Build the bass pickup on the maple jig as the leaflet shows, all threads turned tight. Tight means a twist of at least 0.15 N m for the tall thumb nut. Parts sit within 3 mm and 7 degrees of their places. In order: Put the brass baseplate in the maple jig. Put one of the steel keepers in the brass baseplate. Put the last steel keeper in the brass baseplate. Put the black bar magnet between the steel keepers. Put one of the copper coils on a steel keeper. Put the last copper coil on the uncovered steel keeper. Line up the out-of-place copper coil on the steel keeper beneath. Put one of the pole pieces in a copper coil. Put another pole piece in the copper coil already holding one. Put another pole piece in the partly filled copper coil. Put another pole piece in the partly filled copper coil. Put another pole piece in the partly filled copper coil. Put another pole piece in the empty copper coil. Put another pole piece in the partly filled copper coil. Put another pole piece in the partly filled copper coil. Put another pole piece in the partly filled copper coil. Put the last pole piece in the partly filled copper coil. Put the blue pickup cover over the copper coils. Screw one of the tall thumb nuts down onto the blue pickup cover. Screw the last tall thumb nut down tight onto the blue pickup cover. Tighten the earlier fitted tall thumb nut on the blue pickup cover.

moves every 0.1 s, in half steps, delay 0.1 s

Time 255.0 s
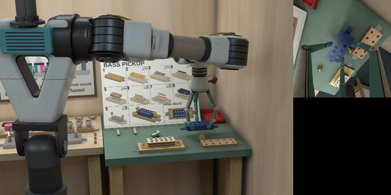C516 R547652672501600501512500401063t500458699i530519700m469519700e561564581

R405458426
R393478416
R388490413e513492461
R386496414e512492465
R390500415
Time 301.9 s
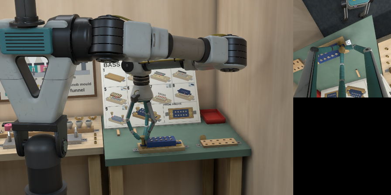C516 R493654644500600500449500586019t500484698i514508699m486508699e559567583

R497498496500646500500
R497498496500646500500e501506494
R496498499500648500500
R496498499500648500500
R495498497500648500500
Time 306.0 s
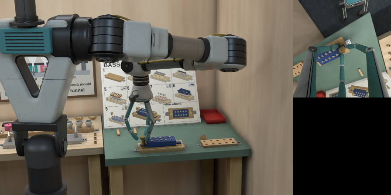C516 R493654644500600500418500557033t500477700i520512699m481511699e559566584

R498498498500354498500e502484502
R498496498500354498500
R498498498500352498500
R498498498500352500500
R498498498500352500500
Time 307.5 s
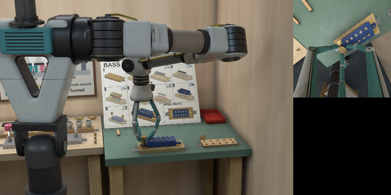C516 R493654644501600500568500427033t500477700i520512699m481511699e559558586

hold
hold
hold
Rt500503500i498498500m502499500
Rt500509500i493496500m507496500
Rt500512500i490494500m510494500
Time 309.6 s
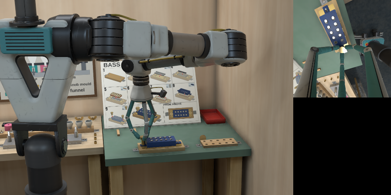C516 R493654644501600500416501446020t500484699i515508699m486508698e560563585

R497496496500658500500e502510491
R495498497500658500500
R495496497502658500500
R495496497502658500500
R495496497502658502500e500508492
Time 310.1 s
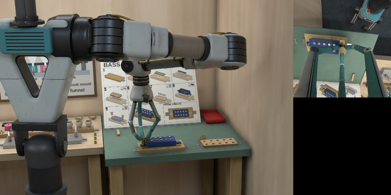C516 R493655644501600500419501559020t500484699i514509699m485508699e559566584

R495498497502658502500
R496496499502658502500
R496496499500656500500
R496496499500656500500e501510494
R496496499500658500500t500511497i486490494m516491494
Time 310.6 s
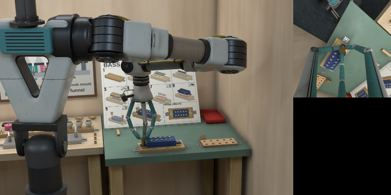C516 R493655644501600500515500599020t500484698i514509699m485508699e559568583

R498496498502658500500
R498496498502658500500
R498498498502658500500e502508489
R498498498502658502500
R498498498502650500500
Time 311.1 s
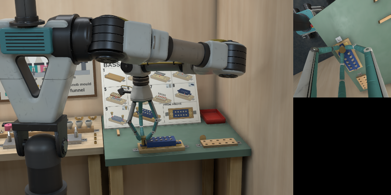C516 R493655644501600500590499543020t500484699i515508699m486508699e559571582

R498496498500610500500
R498496498500562500500
R498496498500526500500
Ri484491493m514491494
hold
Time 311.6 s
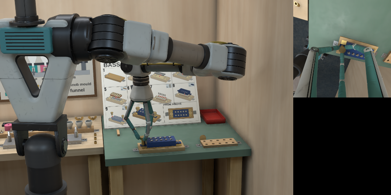C516 R493655644500600500599500485020t500484699i515508699m486508698e559572582

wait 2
Rt500506498i492495497m507496497
Rt500499500i500500501m501500500
Ri501500500m499500500
Rt500498500i501501500m499501500
R498498498t500498500i501501499m498501500
Rt500498500i502501500m498501500
Rt500498500i502501500
Rt500498500m498501500
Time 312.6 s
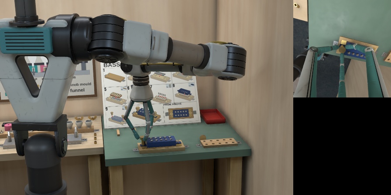C516 R493654644500600500599500484027t500480699i518510699m483510699e559572582

R498498498500476500500t500498500i501501500
R498498498500432500500t500498500m498501500
R498496498500392500500e506482499
R498496498500366500500i501500501m499501501
R498496498500358500500t500499501
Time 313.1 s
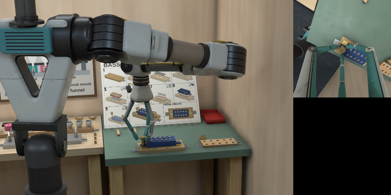C516 R493654644500600500592500540032t500478699i520511700m480511699e559571582

R498498498500354500500
R498498498500354500500
R498498498500354500500
R498498498500354500500e502482502
R497498496500352498500
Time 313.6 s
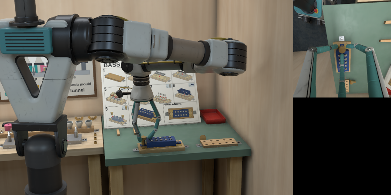C516 R493655644500600500515500599033t500477700i520511700m480512700e559569582

R498496498500352498500
R497498496500352498500
R498498498500354500500
R498498498498354500500e504486499
R498498498500354500500
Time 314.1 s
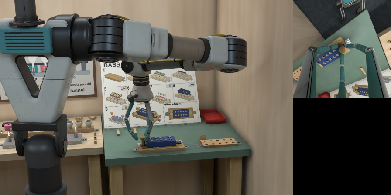C516 R493655644500600500430500572033t500477700i520511700m480512700e559566583

R498496500500354500500
R498498498500354498500
R498496498500354498500e502486502
R498498498500376500500
R498498498500420500500
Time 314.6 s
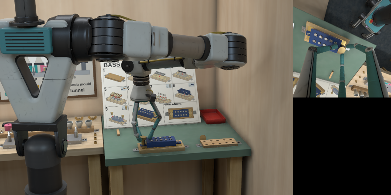C516 R493654644500600500403500475033t500477700i520511700m480512700e560564584

R498498498
hold
hold
hold
Rt500504500i496498500m503498500
Rt500509500i492496500m508495500
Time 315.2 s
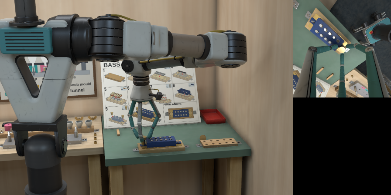C516 R493654644500600500406500465033t500477700i520511700m480512700e560563585

Rt500513500i488494500m511493500
Rt500503499i496498499m503498499
Rt500507497i492495496m508495496
Rt500512494i485491492m514491492
R498498498500506500500t500514495i483490493m517490493
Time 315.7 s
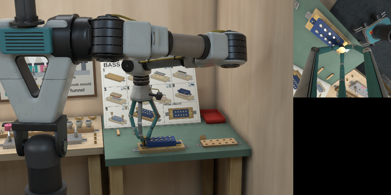C516 R493655644500600500406500465021t500483700i514508700m486509700e560563585

R498496498500546500500i484491493
R498496498500594500500
R498496498500630500500t500511496i487493495m512491495e502506491
R498496498500646500500t500509497i489495496m509492496
R498496498500652500500m509491496
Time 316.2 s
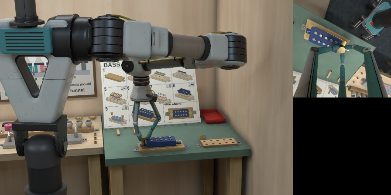C516 R493655644500600500401500513020t500483699i514507699m486509699e560565584

R498496498500654500500i488494495m510490495
R498496498500656500500t500511497i487492495m513489495e502506491
R498496498500656498500t500512496i485491494m515489494
R498496498500656498500t500513496i484491494m516488494
R498496498500654500500
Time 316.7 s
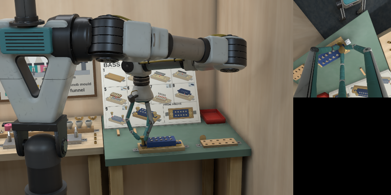C516 R493655644500600500474500597020t500484699i514508699m486509699e559567584

R497496496502654500500
R497496496502654500500e502508489
R497496496500656500500
R497496496500650500500t500512496m515487493
R497496496500626500500
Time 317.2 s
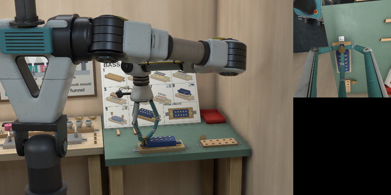C516 R493655644500600500564500577020t500484699i514508699m486509699e559570582

R497496496500600500500
R497496496500578500500
R497496496500568500500
R497496496500564500500e503496495
R495496497500560500500i483492493m514486493
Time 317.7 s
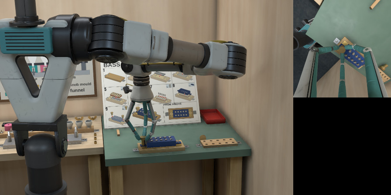C516 R493655644500600500599500517020t500484699i514507699m487509699e559572582

R495496497500544500500
hold
hold
Ri481493493m513486494
hold
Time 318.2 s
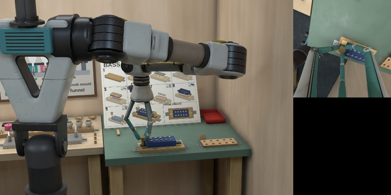C516 R493655644500600500600500498020t500484699i515507699m487509699e559571582

hold
Rt500506498i491496497m507493497
Rt500499500i500499500m501500500
Ri501500500m499500500
Rt500498500i501501500m498500500
Rt500498500i501501500m498500500
Rt500497500i501501500m498501500
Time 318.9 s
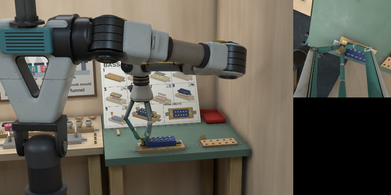C516 R493655644500600500600500498025t500481699i517509700m484510699e559571582

Rt500496500i504503499m496502500
Rt500496500m496502500
Ri502502500
Rm498500500
Rm499500500
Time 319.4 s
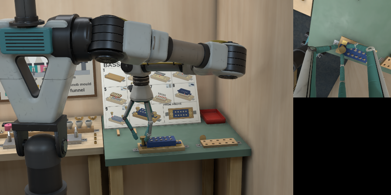C516 R493655644500600500600500498035t500476699i521512700m479512699e559571582

hold
hold
hold
hold
hold
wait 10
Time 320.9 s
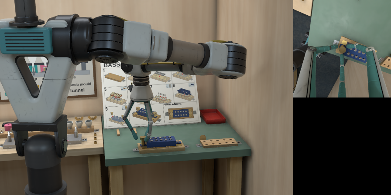C516 R493655644500600500600500498035t500476699i521512700m479512699e559571582

hold
hold
hold
hold
hold
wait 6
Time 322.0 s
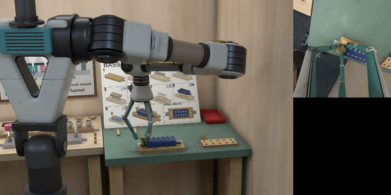C516 R493655644500600500600500498035t500476699i521512700m479512699e559571582

hold
hold
hold
hold
hold
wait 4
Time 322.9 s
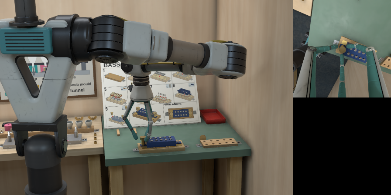C516 R493655644500600500600500498035t500476699i521512700m479512699e559571582

hold
hold
hold
hold
hold
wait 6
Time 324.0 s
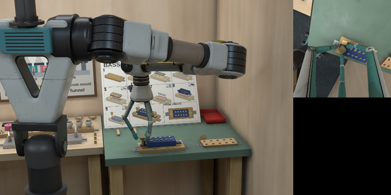C516 R493655644500600500600500498035t500476699i521512700m479512699e559571582

hold
hold
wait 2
R498480498
R498462498
R498452498
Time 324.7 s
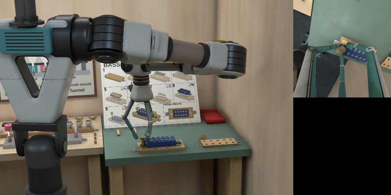C516 R493653644500600500600500498035t500476699i521512700m479512699e559571582

R497456496
R498468498
hold
hold
hold
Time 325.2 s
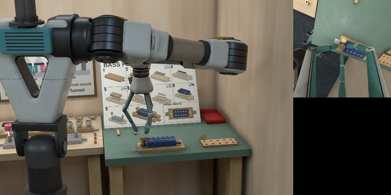C516 R493647644500600500600500498035t500476699i521512700m479512699e560569582

hold
hold
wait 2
Rt500503501i501500500
Rt500510497
Rt500510497
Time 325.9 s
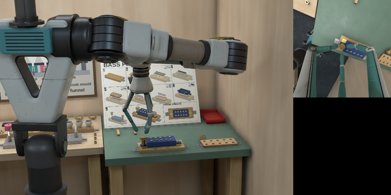C516 R493647644500600500600500498030t500483698i521512700m479512699e560569582

Rt500510497
Rt500510497
Rt500510497
Rt500509496
Rt500509496
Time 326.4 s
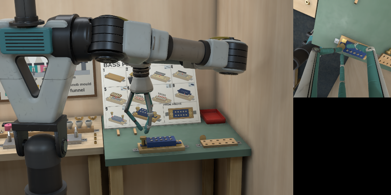C516 R493647644500600500600500498020t500499692i521512700m479512699e560569582

Rt500509496
Rt500508497
Rt500507497
Rt500506498
Rt500506498
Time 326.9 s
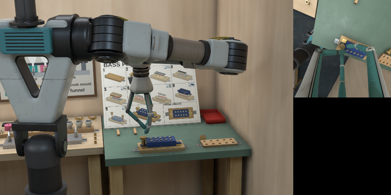C516 R493647644500600500600500498026t500510687i521512700m479512699e560569582

Rt500506498
Rt500506498
Rt500506498
Rt500506498
R500494498502498500500t500503499
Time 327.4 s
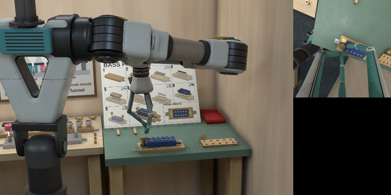C516 R493647644500600500600500498033t500520684i521512700m479512699e560569582

R508478499504492499500t500503498
R523464502508482499500t500503498
R548460505513464495500
R571468509519446492500t500503499
R590480512522434490500
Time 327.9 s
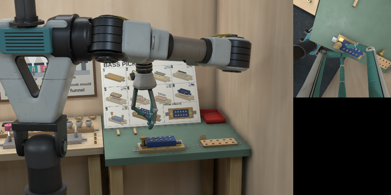C516 R499642646501600506599498514036t500525682i521512700m479512699e562565576

R598490512524428485500t500503499
R602494511525426483500
R602498511525424479500
R604498513526424475500
R602498513525424473500
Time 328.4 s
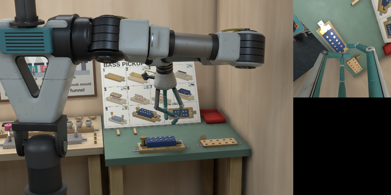C516 R522641650505596526575479563038t500528681i521512700m479512699e567558557

R602500513525426471500
R600502514523430469500
R596510514520434468500
R587520516518440468500
R575534518517450472500
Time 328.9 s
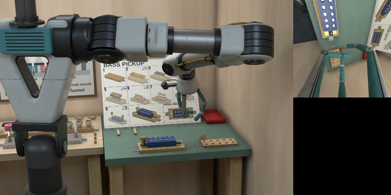C516 R541642654508591542537459583038t500528681i521512700m479512699e568552542

R559546519514462477500
R538552517509474484500
R523552516506484491500
R510548512
R504542509
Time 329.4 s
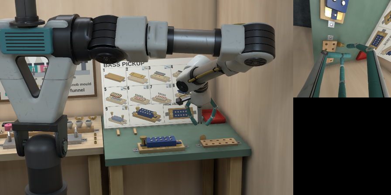C516 R549652658509587549516450585038t500528681i521512700m479512699e568553542

R499526506
hold
hold
hold
R498498498
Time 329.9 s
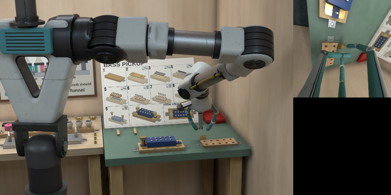C516 R550655659509587549516450585038t500528681i521512700m479512699e568555544

hold
hold
hold
hold
hold
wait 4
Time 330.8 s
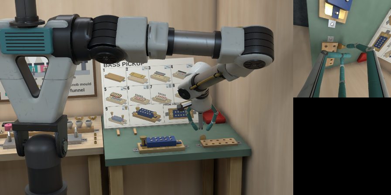C516 R550656659509587549516450585038t500528681i521512700m479512699e568555544

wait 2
R499512494500496498500
R503528493500494498500
R505540493500492498500
R504542497500492500500
R502534502500494500500
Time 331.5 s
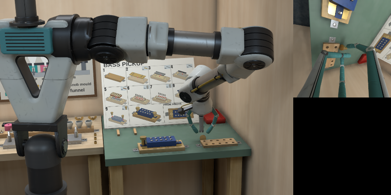C516 R550660659508587549513450586038t500528681i521512700m479512699e568556545

R501526506
hold
R498508502
hold
hold
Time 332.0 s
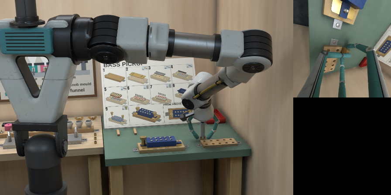C516 R551665660507587549511450586038t500528681i521512700m479512699e568558547

hold
hold
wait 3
Ri497499500m502499500
hold
hold
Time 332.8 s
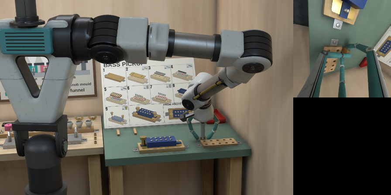C516 R551665660507587549511450586036t500528681i520511700m480512699e568558547

R498496498i497498500m502499500
Rm502499500
Ri497498500m502499500
Ri497498500m502499500
hold
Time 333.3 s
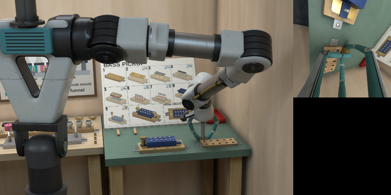C516 R551665660507587549511450586032t500528681i517509700m482510700e568558547

Ri496499499
Ri495500498m502499500
Ri495500499
Rm503500500
Rm505500499
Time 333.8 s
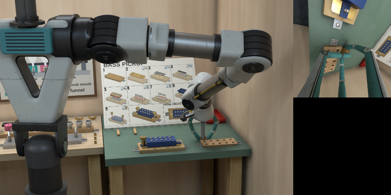C516 R551665660507587550511450586032t500528681i515509699m481510700e568558546

hold
hold
hold
hold
hold
hold
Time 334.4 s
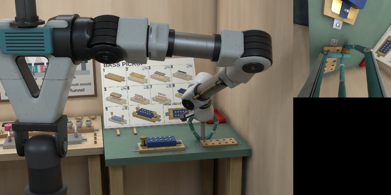C516 R551665660507587549511450586032t500528681i516509700m482511700e568558546

hold
hold
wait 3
R497482496
R495468497500498498500
R491452496493488485500
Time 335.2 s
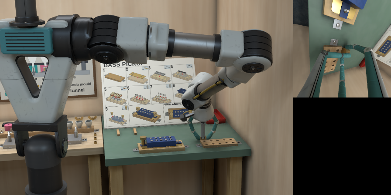C516 R551664660507587549511450586032t500528681i516509700m482511700e568557546

R485448497485478472500
R480456504474466458500
R475468507466456449500e496522564
R474478511459450447500
R474484513455448445500
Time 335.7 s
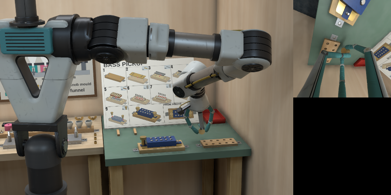C516 R548656660520590538479466592032t500528681i516509700m482511700e567559553

R474490515452448448500
R474494515448446449500
R474494515446446451500
R472494515444448453500
R474498515443450458500
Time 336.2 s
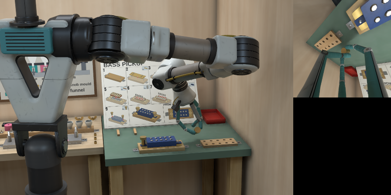C516 R546655661539590519444507583032t500528681i516509700m482511700e563567574

R474498515442452462500
R477500517440454464500e451514605
R478500514441458468500
R480500514442460472500
R482500512445464476500
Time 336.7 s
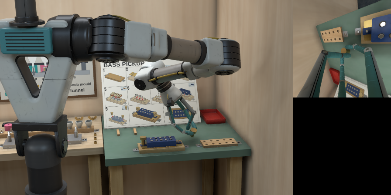C516 R543655663558582500429550549032t500528681i516509700m482511700e553570595

R483506507452470481500
R487510507463478485500
R493516503478486490500
R496516501
hold
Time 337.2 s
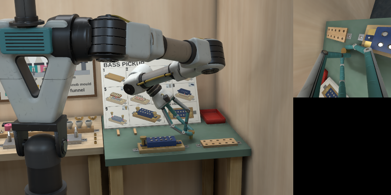C516 R541657665568573489430568519032t500528681i516509700m482511700e545573605

hold
R498500498500500500500
hold
hold
hold
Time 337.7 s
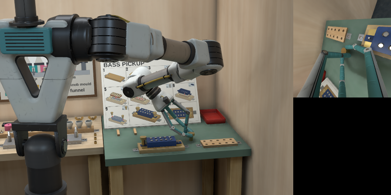C516 R541658664568572489430569518032t500528681i516509700m482511700e545573605

hold
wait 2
Ri502501499m498501499
hold
hold
Ri503502500m496502500
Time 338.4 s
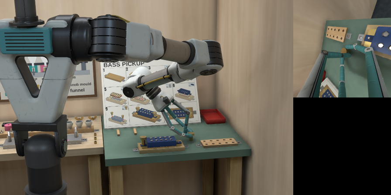C516 R541658664568573489430569518035t500528681i518510699m480512699e545573605

Ri504502500
Rm496502500
Ri504502500
Ri504502500
Rm499501500
hold
